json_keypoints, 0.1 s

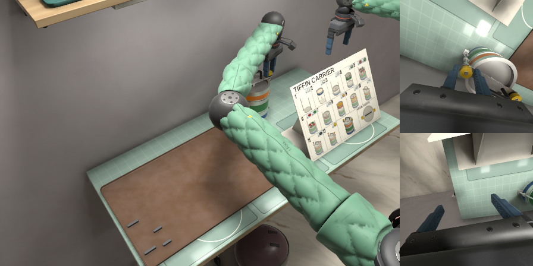R 732 -519 241, 0 0 -100, 1 100 0, 110. L 853 -239 191, -1 1 -100, -16 99 1, 35. Base. Camera 65 690 946, 61 -42 -67, -62 -78 -8
{"right": {"points": [732.2, -519.5, 360.9, 731.3, -584.4, 240.9, 732.3, -454.4, 240.9]}, "left": {"points": [853.6, -239.9, 310.8, 848.5, -211.7, 191.0, 857.1, -266.1, 190.5]}, "base": [0.0, 0.0, 0.000]}

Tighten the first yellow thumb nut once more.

{"right": {"points": [732.6, -519.5, 360.5, 731.7, -584.4, 240.5, 732.7, -454.4, 240.6]}, "left": {"points": [854.2, -239.1, 327.8, 850.7, -211.7, 207.8, 857.9, -266.3, 207.8]}}
